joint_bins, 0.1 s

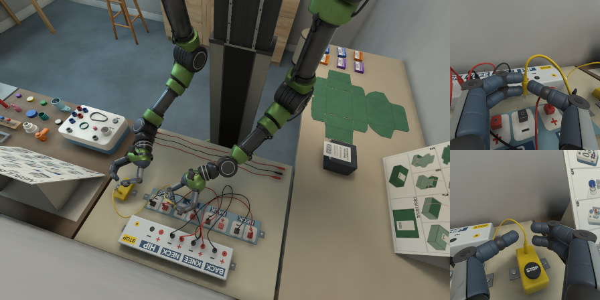R joints 24 -21 83 108 -51 -32, 483 -286 97, 96 -27 -7, -26 -96 4, 18, tips 0 -18 130, 12 17 131, -12 17 131. L joints -32 -9 76 119 -27 -33, 511 -55 97, 96 -27 -13, -28 -96 -7, 4, tips 0 11 130, 12 -10 131, -12 -9 131. Torso joints 730. Base. Camera 664 124 810, -52 -10 -85, -28 96 6

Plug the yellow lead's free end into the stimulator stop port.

128 127 130 127 128 130 35 128 128 128 128 128 128 128 128 128 128 133 126 122 124 133 1 128 128 128 128 128 128 128 128 128 128 128 128 128
